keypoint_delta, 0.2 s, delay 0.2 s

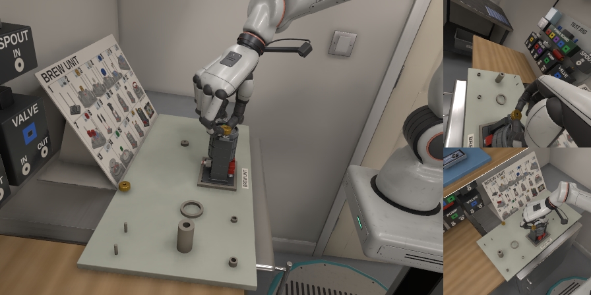R 44 332 628, 0 100 0, -68 0 -74, 7, tips 22 45 154, 27 84 156, 9 63 99, -14 59 88, -31 57 79. Base. Camera 1342, 6 51 86, 99 -12 0

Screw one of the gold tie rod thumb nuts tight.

R500499500506501505495501494t502495500i499505500m500500500r500500499l500500500 B500500500
